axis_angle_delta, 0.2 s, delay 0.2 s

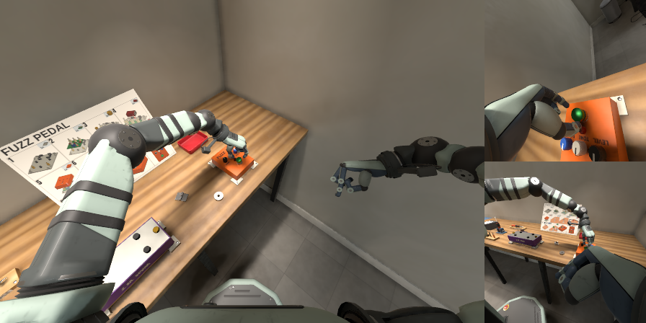R 356 -242 232, -55 50 -67, 67 74 0, 0, tips 18 37 67, 15 37 104, 5 36 62, -8 34 56. L 599 14 86, 3 -6 -100, 1 100 -6, 19, tips 13 -17 104, 13 -62 105, 5 -37 62, -8 -34 55. Base. Head 0 52. Camera 130 -2 645, 62 0 -79, 0 -100 0

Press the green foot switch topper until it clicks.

right position: 0.0 0.0 0.0; rotation: -0.99 0.10 0.08 0.1; thumb: 0.1 0.1 0.0; index: 0.0 0.1 0.0; middle: 0.0 0.0 0.0; ring: 0.0 0.0 0.0
left position: 0.1 0.0 0.0; rotation: -0.34 0.94 -0.02 2.4; gripper: 1.9; thumb: 0.0 -0.1 0.0; index: 0.0 0.0 0.0; middle: 0.0 0.0 0.0; ring: 0.0 0.0 -0.1
base: 0.0 0.0 0.0
head: -0.1 0.0
